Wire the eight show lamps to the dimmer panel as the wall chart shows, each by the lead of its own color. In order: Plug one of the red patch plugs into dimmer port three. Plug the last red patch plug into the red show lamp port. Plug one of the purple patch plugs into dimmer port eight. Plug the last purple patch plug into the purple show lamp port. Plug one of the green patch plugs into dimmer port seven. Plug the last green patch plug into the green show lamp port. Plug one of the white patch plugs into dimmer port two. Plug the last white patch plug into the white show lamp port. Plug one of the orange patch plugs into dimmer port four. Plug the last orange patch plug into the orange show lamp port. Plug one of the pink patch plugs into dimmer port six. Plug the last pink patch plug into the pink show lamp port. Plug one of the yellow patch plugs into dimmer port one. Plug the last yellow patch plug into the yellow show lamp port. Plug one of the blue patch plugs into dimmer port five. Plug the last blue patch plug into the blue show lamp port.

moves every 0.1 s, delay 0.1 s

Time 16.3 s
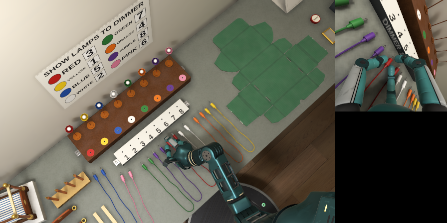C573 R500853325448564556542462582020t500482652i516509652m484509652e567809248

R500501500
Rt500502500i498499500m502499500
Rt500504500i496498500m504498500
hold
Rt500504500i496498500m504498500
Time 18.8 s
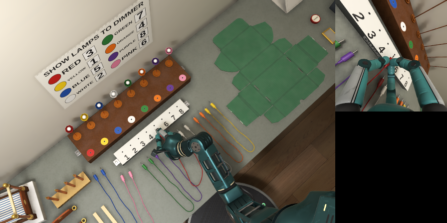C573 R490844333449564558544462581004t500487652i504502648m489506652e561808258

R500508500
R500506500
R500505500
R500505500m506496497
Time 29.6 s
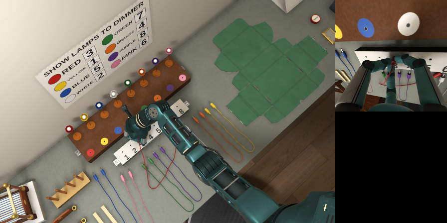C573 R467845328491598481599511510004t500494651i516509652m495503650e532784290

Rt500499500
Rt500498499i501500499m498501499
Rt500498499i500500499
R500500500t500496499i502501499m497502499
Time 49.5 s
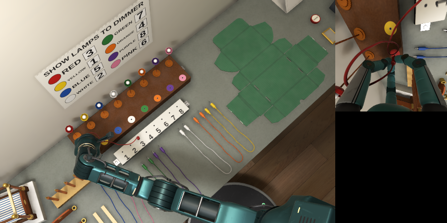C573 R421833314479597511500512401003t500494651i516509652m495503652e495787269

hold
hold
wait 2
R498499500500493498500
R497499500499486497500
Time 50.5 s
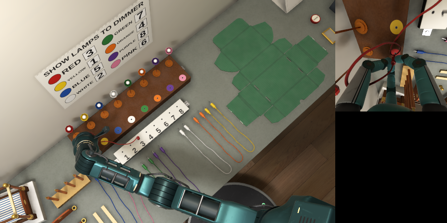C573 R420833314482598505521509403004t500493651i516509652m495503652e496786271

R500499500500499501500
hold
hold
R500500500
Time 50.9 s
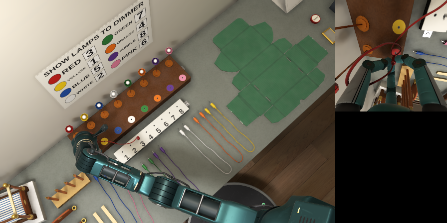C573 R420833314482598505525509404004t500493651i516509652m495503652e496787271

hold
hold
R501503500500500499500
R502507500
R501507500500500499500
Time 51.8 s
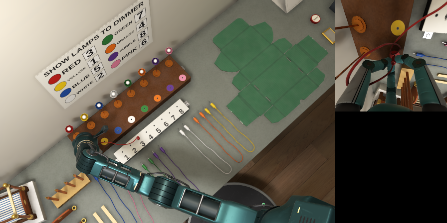C573 R420836314483598505525509404004t500493651i516509652m495503652e496786271

R499503499
R499502500
R500502500
R501503500
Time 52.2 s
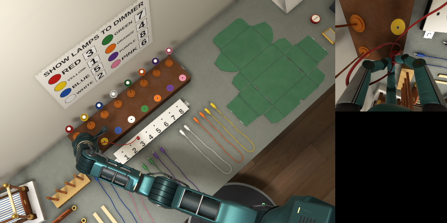C573 R420837314483598505525509404004t500493651i516509652m495503652e496786271

R501504500
Rt500523485i471483479m529483475
Rt500526482i468481475m532482470
Rt500528479i465480471m535480465
Rt500530478i463479469m536479463
hold
R500505500
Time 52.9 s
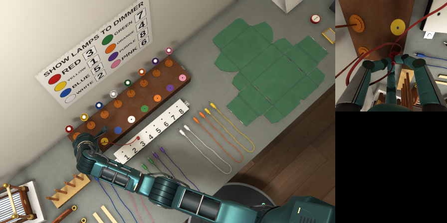C573 R420838314483598505525509404003t500494651i516509652m495503652e496786271

R500508500t500529478
R500510500
R500512500
R500513500
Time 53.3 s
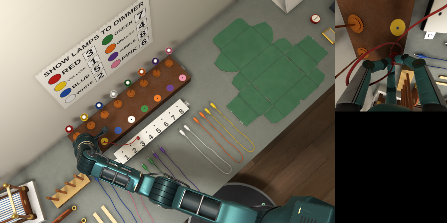C573 R420839314482598505525509404003t500494651i516509652m495503652e496786271

R501515500
R501515500
R500513500
R500506500
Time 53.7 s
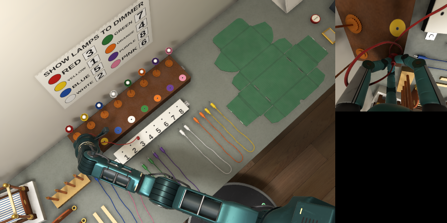C573 R420840314482598505525509404003t500494651i516509651m495503651e496786271

R500502500
R500500500
R500497500
hold
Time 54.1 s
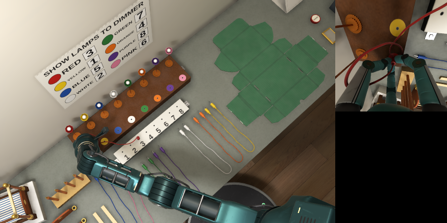C573 R420840314483598504525509404003t500494651i516509651m495503652e496786271

Rt500525483i469482476m531482471
Rt500524483i470482477m530483472
Rt500527481i466481473m533481468
Rt500528480i465480471m534480466
Rt500519486i472484480m526485477
Rt500502496i487492493m506497493
Rt500490501i499499500m491505500
Rt500489502i500500501m489507501
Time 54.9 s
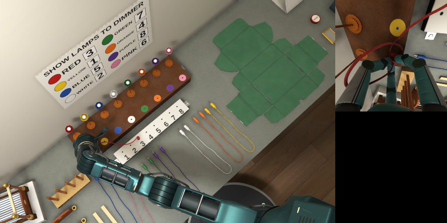C573 R420840314483598504525509404005t500493651i516509652m495503651e496786271

Rt500490502m488507502
Rt500494501m493504502
Ri498499499m498501500
R500500500i497498499m501500500
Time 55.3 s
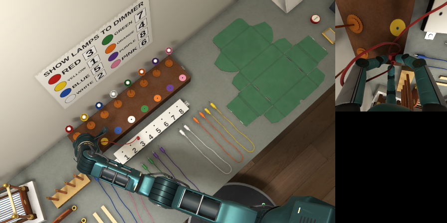C573 R420839314483598505525509404023t500481652i518510653m483510652e496786271

R501497500
R501494500
R501488499
R502481499i497498498
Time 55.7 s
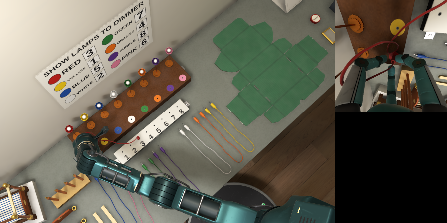C573 R420838314483598505525509404022t500480652i517510653m484509652e496787271

R501472499t500501500
R501467500i500500499
R500461500i501501500
R502462500i502501501
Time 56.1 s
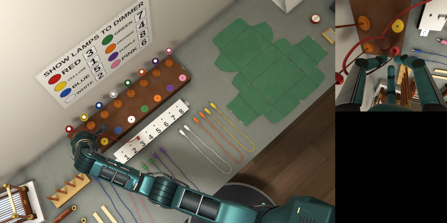C573 R420828314483598505525509404019t500481652i514508651m484509652e495785271

R514479500498503502500t500501500
R528501499495506505500
R535512499490512511500
R535510500486518516500
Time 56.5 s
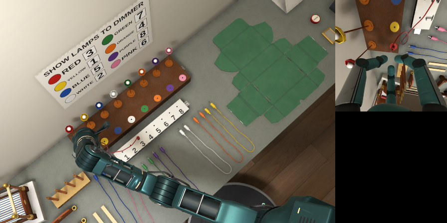C573 R425819313479598503521507402020t500482653i516509652m484509652e498790272

R533508499483522519500
R530507499481523519500
R528507499481524519500
R527507499481524519500
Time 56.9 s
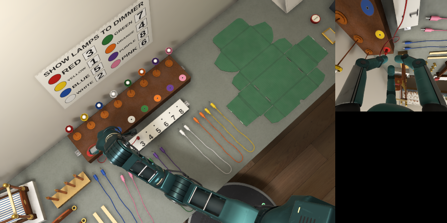C573 R438822313454588492494488401020t500482653i516509652m484509652e510807275

R526507498481524518500
R525506499481524518500
R524506498481524517500
R524506498480524517500
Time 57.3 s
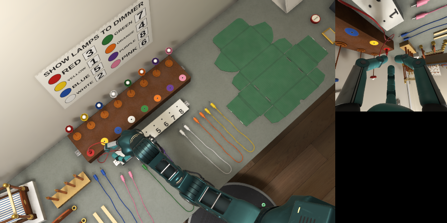C573 R448824312429570491469457415020t500482653i516509652m484509652e524820274

R523506498480524516500
R523506498480524515500
R522506498480525515500
R522505497479525515500
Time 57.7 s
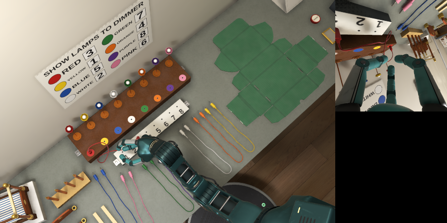C573 R457826312414550502457428445020t500482653i516509652m484509652e537829270

R522505497479525514500
R522505497479524513500
R522506498478524513500
R521506498478525512500
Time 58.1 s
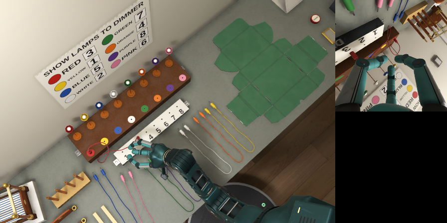C573 R466827311409535522461409484020t500482653i516509652m484509652e548836263

R521506498478525511500
R521505497477524511500
R522505498476524510500
R522506498476524510500
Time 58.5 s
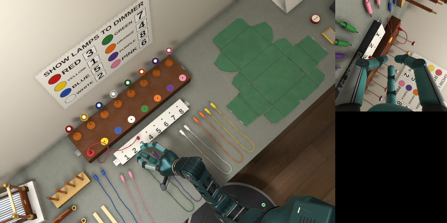C573 R475829311415531543478406525020t500482653i516509652m484509652e556839256

R522507498476524509500
R522507498475524508500
R522507498475524507500
R523509498474523506500
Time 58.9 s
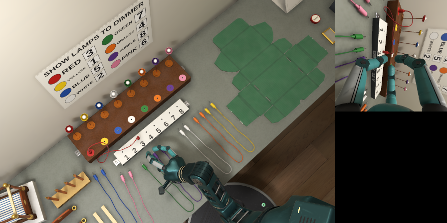C573 R485832310428538558505420559020t500482653i516509652m484509652e561840252

R524511499474523506500
R524513500474522505500
R521516499478518504500
R518518499483513503500
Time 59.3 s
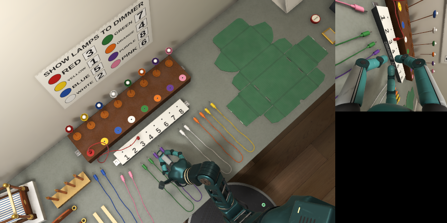C573 R495837310444556562534447578020t500482653i516509652m484509652e564841251

R512517500490508501500
R506512500
R501506500
R500502500500500500500
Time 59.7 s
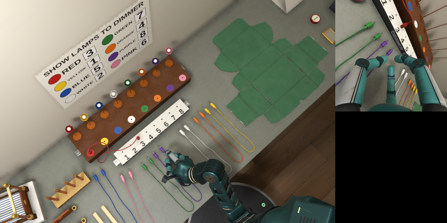C573 R501844309451565559545461580020t500482653i516509652m484509652e567841248

hold
R500500500
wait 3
R493504507500502500500
R486507514500505500500
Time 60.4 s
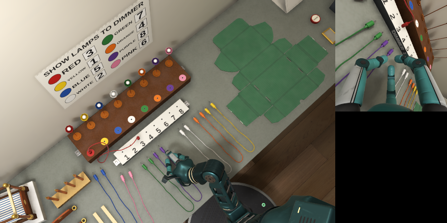C573 R501844309451565558545461580020t500482653i516509652m484509652e567841247

R483509517500507500500
R484510516500507500500
R488511512
R494511508
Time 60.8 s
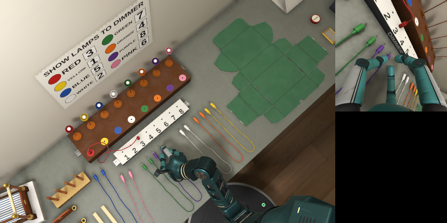C573 R495848316456565562552461576020t500482653i516509652m484509652e564841251

R498510504
R500508501
R500506500
R500504500
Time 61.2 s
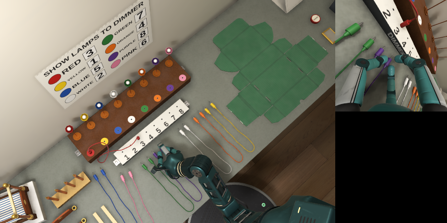C573 R493852318457565563552461576020t500482653i516509652m484509652e564841251

hold
Rt500499500
hold
hold
Rt500498501
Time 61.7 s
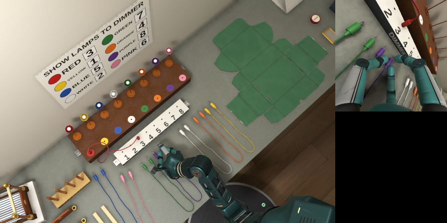C573 R493853318456564563553461576020t500483652i516509652m484509652e564841250

Rt500501501i498499500m502499500
Rt500504500i496498500m504498500
R500502500t500504500
Rt500505500i496498500m504498500
Rt500499500i496498500m499500500
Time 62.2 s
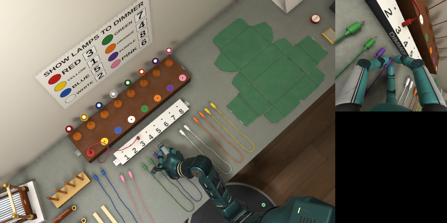C573 R493853318457565563552461576013t500486652i513508652m486508652e564841250

Rt500500499i499499499m502499499
Rt500503498i496497497m506496497
Rt500506498i494496496m509495496
R500500500t500506498
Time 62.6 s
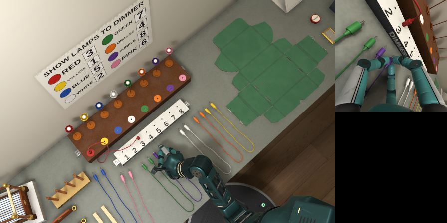C573 R493853318457565563552461576010t500486652i510506651m487507652e564841250

Rt500504499i499499500m504497498
Rt500502499i503502502m502498499
R500498500
R500494500i502501501
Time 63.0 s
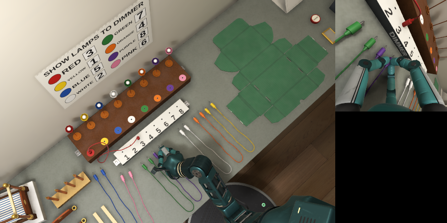C573 R493853318457565563552461576006t500487652i506504650m488507652e564841250

R500489500
R500486500
R500490500
hold
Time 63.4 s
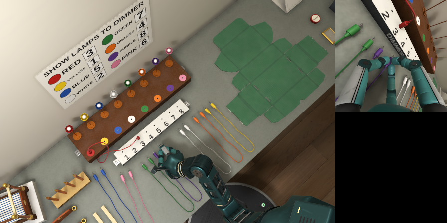C573 R493849318457565563552461576008t500487652i508505651m488507652e563841252

hold
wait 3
Re502497498
R500501500e503493496
Re505489494
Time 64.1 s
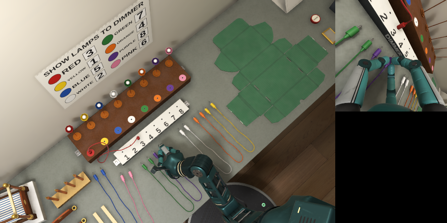C573 R493848318457565563552461576008t500487652i508505651m488507652e562840252

R500501500e506486493
Re506484492
Re506482492
Re506480492
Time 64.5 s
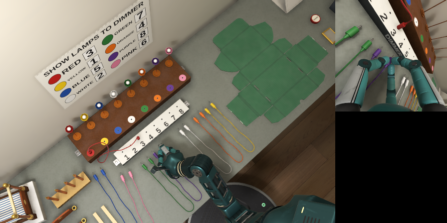C573 R493849318457565563552461576008t500487652i508505651m488507652e564835250

Re506479492
Re506479493
Re505479494
Re505479494
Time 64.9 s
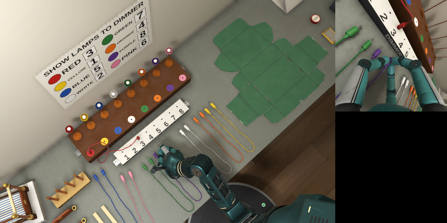C573 R493849318457565563552461576008t500487652i508505651m488507652e567826247

Re504479495
Re503479496
Re503481497
R500499500e502484497
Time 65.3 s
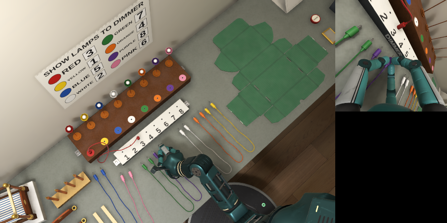C573 R493849318457565563552461576008t500487652i508505651m488507652e568818245

Rm502497499e502487498
Rm502497499e501489499
Rm502497499
Rm503497498e501495499
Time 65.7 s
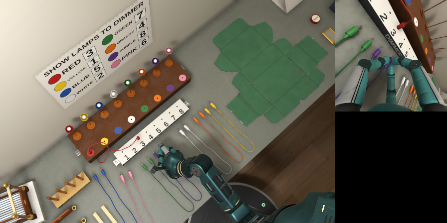C573 R493849318457565563552461576008t500487652i508505651m487507653e569812244

Rm503497498
Rm503497498
Rm502497499
Rm502497499
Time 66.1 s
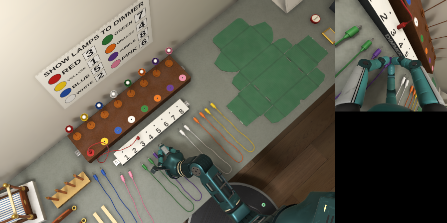C573 R493849318457565563552461576008t500487652i508505651m488507652e569810244

Rm502497499
R500495500501500501500m502497498
R500484500502500502500m502497498
R501471502504500504500m502497498
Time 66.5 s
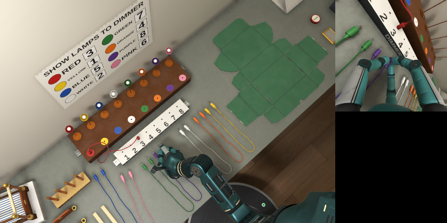C573 R493848318456564563553461576008t500487652i508505651m488507652e569810244

R502457505507500505500m502497499
R503448509509500506500m502497499
R503445515509500506500m502497499
R502448523509499505500t500504498i499500499m503496498
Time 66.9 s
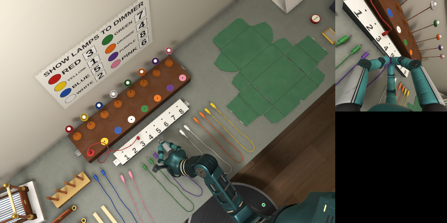C573 R493832320452555568555458572008t500487652i508505651m487507652e570810243

R502452532509499503500t500503499m503496499
R503458538509499501500m503496499
R506464544508499499500m503496498
R513474547506498497500i501500501m503496498
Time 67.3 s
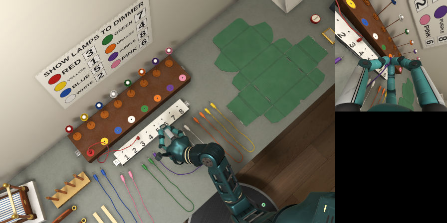C573 R494811332449544574556452568008t500487652i507504650m488507653e564810252

R524488546503498496500m502496498
R533504540501497495500m502496498
R538521529497497495500m502496498
R537535518494498495500m502496499
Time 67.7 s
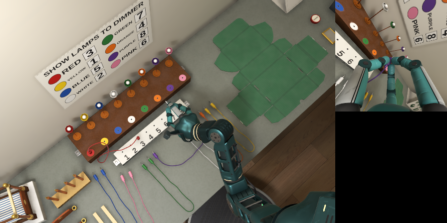C573 R503806350448543574551446567008t500487652i508505651m488507652e562806266

R531545511491498496500m502496499
R522551508489499497500t500504498i499500499m503496498
R514554507488499497500m502496498
R509553506489500498500m503496497
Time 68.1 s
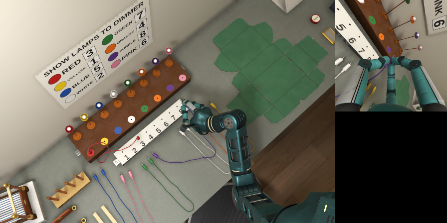C573 R516823356448554567546452575008t500487652i508505651m488507653e566806269

R505545504491500498500i499499499m504495497
R502534501493500498500t500505498i498499499m505494497
R500522500496500499500i497499499m506494497
R500513500i499499500m505495498
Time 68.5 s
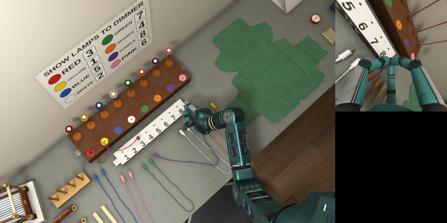C573 R519842357449563558544461581007t500487652i507504649m488507652e566805273

R500509500t500503498i502501501m502497499
R500507500m502497499
R500505500m502496498
R500505500m502496498
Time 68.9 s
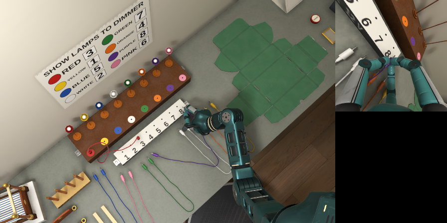C573 R519847357449564558544462581007t500487651i507504650m488507652e566804273

Ri499500500m503495498
Rt500504499i498499499m504495498
Ri497498499m505495498
Rt500505498i496498498m506494497
